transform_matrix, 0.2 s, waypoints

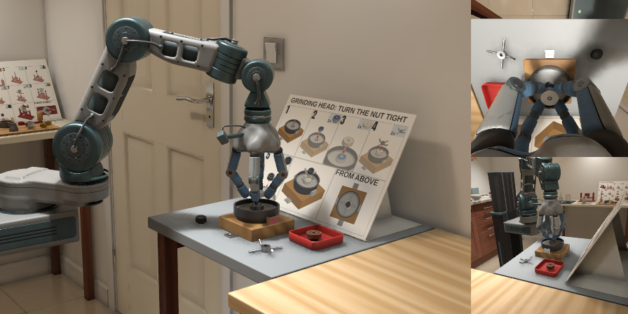R 464 -387 92, 0 0 -100, 65 76 0, 31, tips 0 -24 157, 25 0 157, 0 26 157, -25 0 157. Base. Camera -410 -1645 523, 53 82 -22, 84 -54 0
matrix: -0.756 0.655 -0.004 0.464 0.655 0.756 0.003 -0.387 0.005 -0.001 -1.000 0.092; gripper: 0.031; thumb: 0.000 -0.024 0.157; index: 0.025 0.000 0.157; middle: 0.000 0.026 0.157; ring: -0.025 0.000 0.157
base: 0.000 0.000 0.000

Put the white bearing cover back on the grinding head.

matrix: -0.756 0.655 -0.004 0.464 0.655 0.756 0.003 -0.387 0.004 0.000 -1.000 0.087; gripper: 0.016; thumb: 0.000 -0.016 0.153; index: 0.012 0.000 0.151; middle: 0.000 0.012 0.151; ring: -0.012 0.000 0.151
